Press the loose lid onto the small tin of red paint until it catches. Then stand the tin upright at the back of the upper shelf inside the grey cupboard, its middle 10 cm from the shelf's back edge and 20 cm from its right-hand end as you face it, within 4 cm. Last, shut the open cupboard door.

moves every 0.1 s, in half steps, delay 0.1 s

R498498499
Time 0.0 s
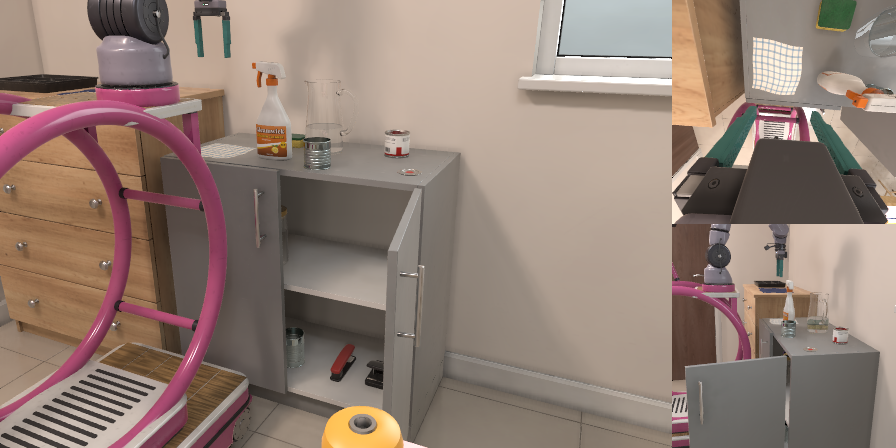C520 R413519659500600500592500460080e394384595

R505496497
R518494492
R538490483
R559484474
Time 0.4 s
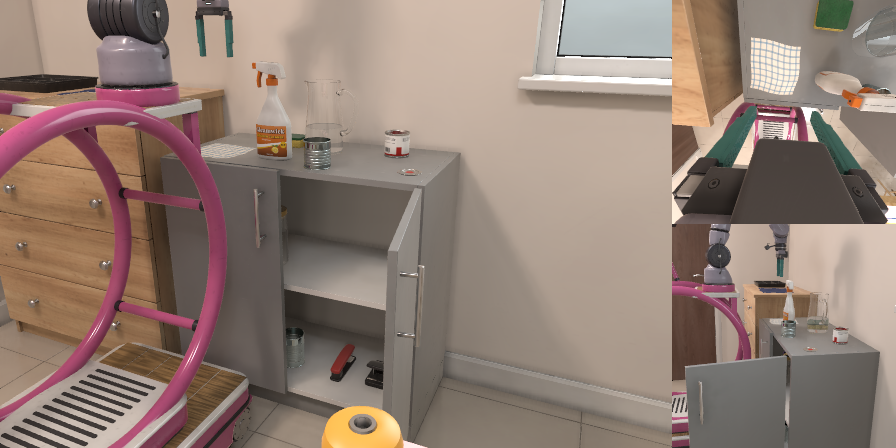C520 R418518657500600500592500460080e395384594

R578480467
R589478463
R593478461
R596478461
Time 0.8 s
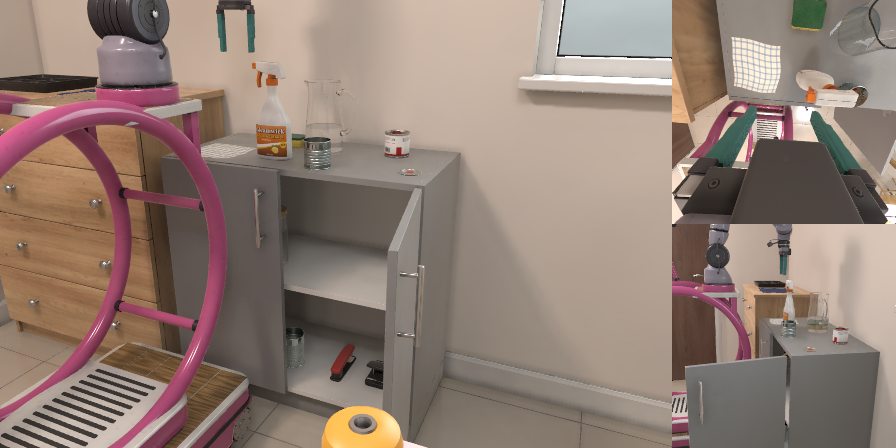C520 R434514651499600500592501460080e397384591

R596482461
R596488461
R595496460
R598502460
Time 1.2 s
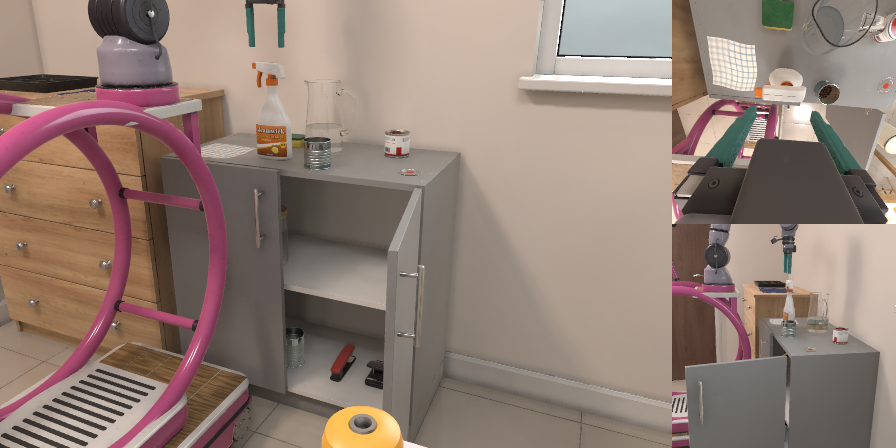C520 R455511643499600500592501460080e401384591

R596508461
R593516461
R593522461
R592528463
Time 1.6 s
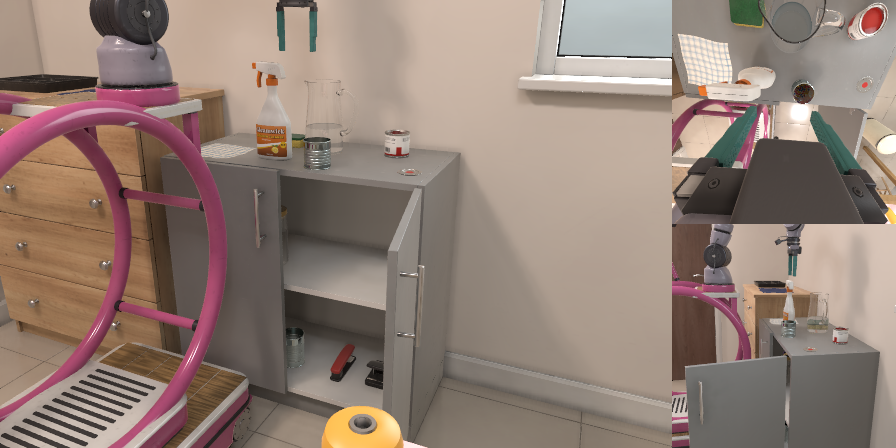C520 R477514634499600500592501460080e411387596

R589536463
R587542463
R585546465
R581550467
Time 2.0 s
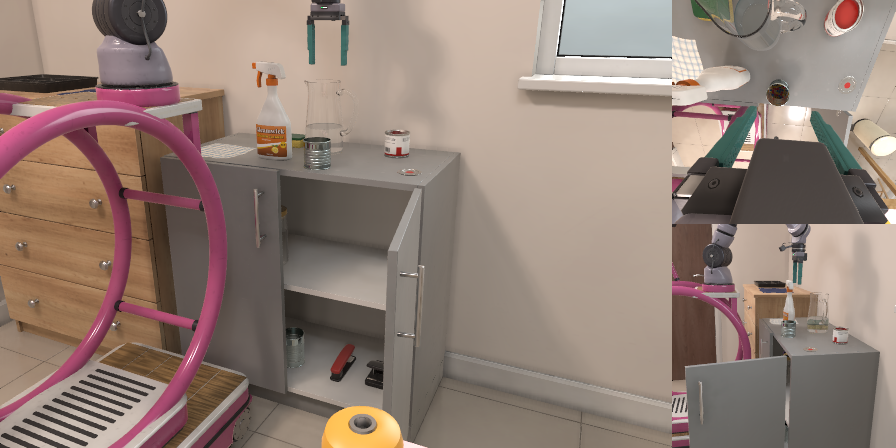C520 R499524626499600500592501460080e431395603

R578556467
R577558468
R577560468
R576560470
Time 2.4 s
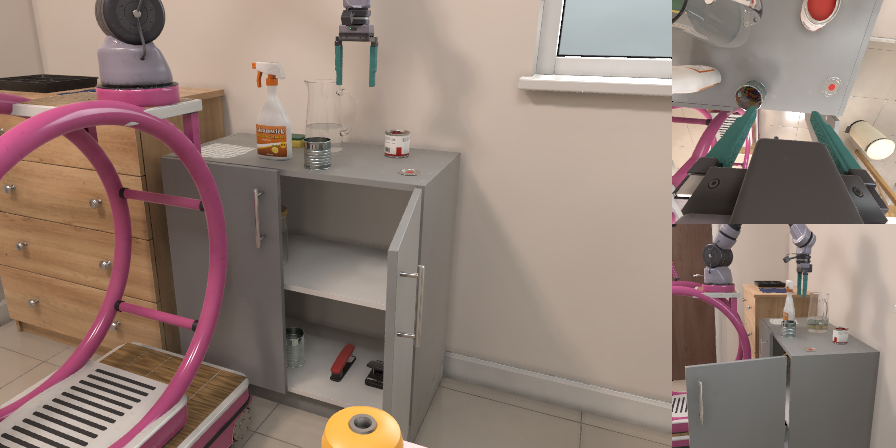C520 R515536620499600500592501460080e444403604

R575560467
R575560467
R576560470
R574562471
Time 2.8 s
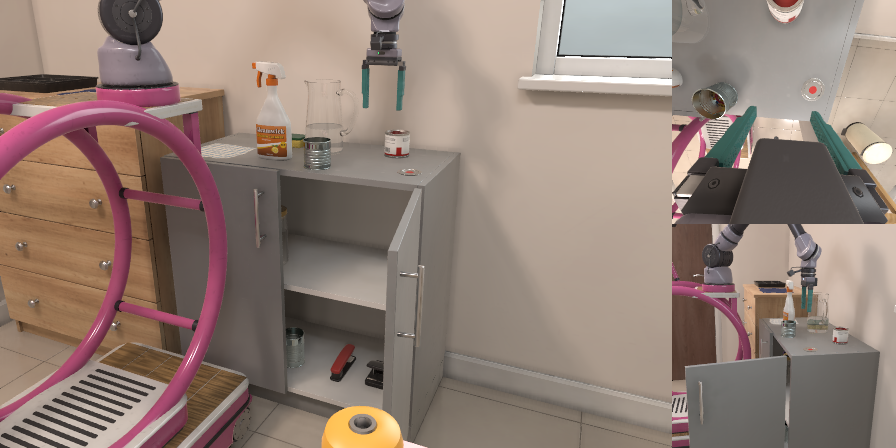C520 R532550613499600500592501460080e461416604

R570568470
R563574472
R551576478
R536576486
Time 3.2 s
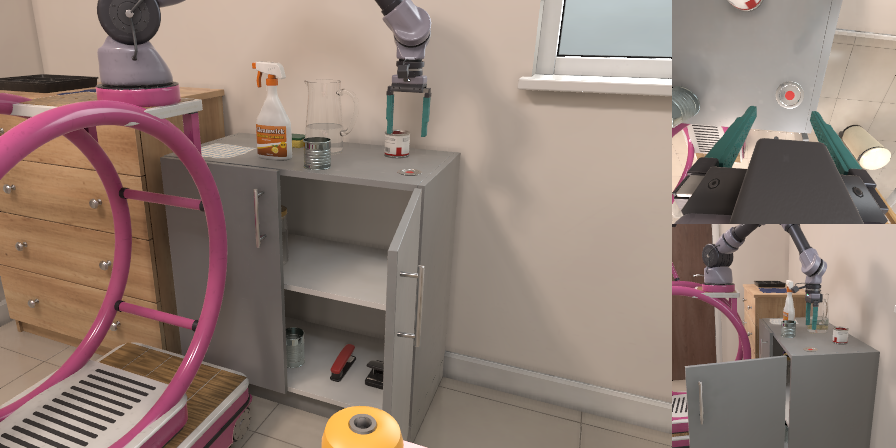C520 R547566607499600500592501460080e475433601

R521562491
R507542495
R500522497
hold
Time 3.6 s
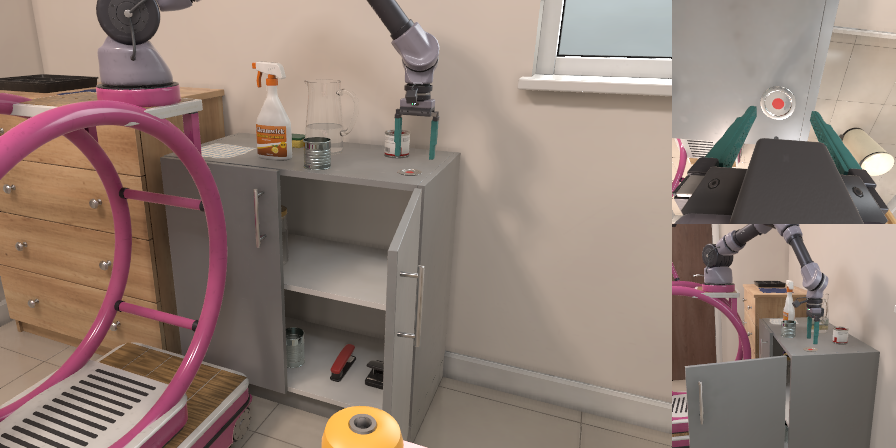C520 R551578605499600500592500460080e483445600

hold
hold
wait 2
R496494499
hold
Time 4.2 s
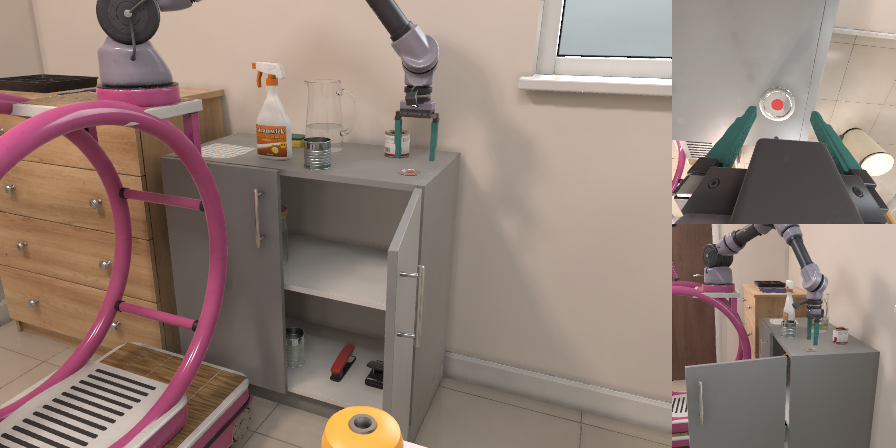C520 R551579605500600500592500460080e483446600

hold
hold
R492506501
R487520502
R486530504
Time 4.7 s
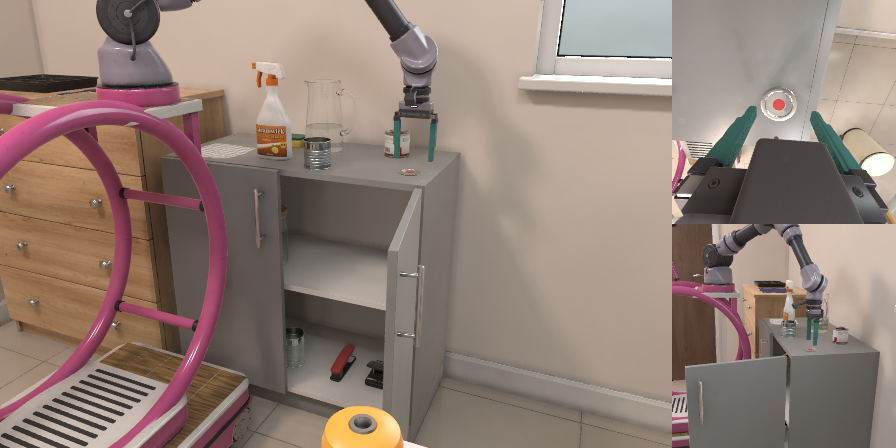C520 R550580605500600500592500460080e483445600

R487534502
R490530502
R494522500
R497510500
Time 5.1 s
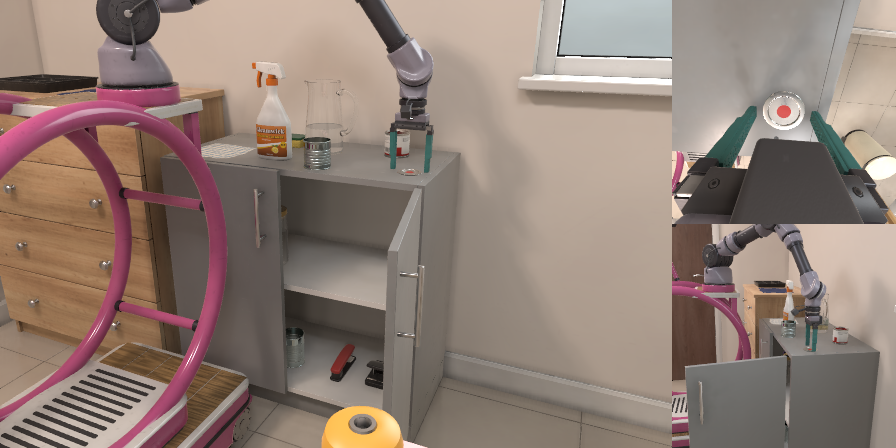C520 R548587606500600500592500460080e484449601

R498500499
R498496499500500500460
R498496499500500500460
R498496499500500500460
hold
R497498500501500498460
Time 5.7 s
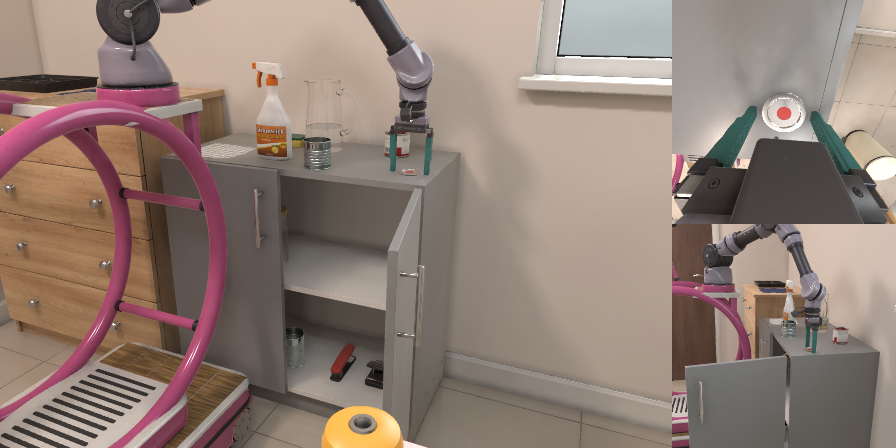C520 R548588606500600500592500460069e485451601

R497498500501500498490
R498498499500500500490
R498498499500500500490
hold
